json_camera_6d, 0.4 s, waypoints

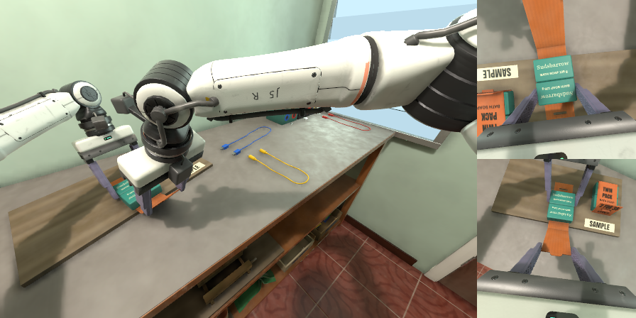R -166 84 387, -33 61 71, 58 -46 67, 76. L -323 77 520, 21 88 42, -58 46 -67, 92. Base. Camera 389, 0 -83 -56
{"right": {"position": [-0.166, 0.084, 0.387], "rotation": [-0.740, -0.640, 0.205, 0.583, -0.461, 0.669], "gripper": 0.076}, "left": {"position": [-0.323, 0.077, 0.520], "rotation": [0.785, 0.099, -0.611, -0.581, 0.460, -0.671], "gripper": 0.092}, "base": [0.000, 0.000, 0.000]}

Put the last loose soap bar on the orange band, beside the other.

{"right": {"position": [-0.238, 0.017, 0.404], "rotation": [-0.657, -0.751, 0.060, 0.586, -0.459, 0.668], "gripper": 0.074}, "left": {"position": [-0.323, 0.081, 0.523], "rotation": [0.785, 0.097, -0.611, -0.579, 0.463, -0.671], "gripper": 0.088}, "base": [0.000, 0.000, 0.000]}
